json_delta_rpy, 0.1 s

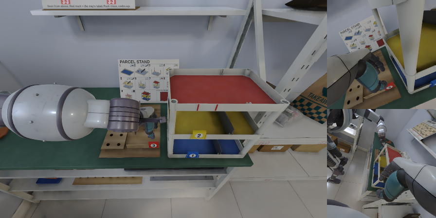R 402 -527 401, 0 0 -100, 34 94 0, 33, tips 21 31 153, 29 85 155, 6 85 154. L 576 43 137, 1 -17 -99, -100 -1 -1, 34, tips 21 -31 153, 34 -85 154, 9 -85 154. Base. Head -1 42. Camera 215 -1 593, 74 -1 -67, -2 -100 0

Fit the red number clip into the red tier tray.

{"left": {"position": {"x": -0.9, "y": -1.0, "z": -9.8}, "rotation": {"roll": -0.3, "pitch": 0.1, "yaw": 0.0}}}
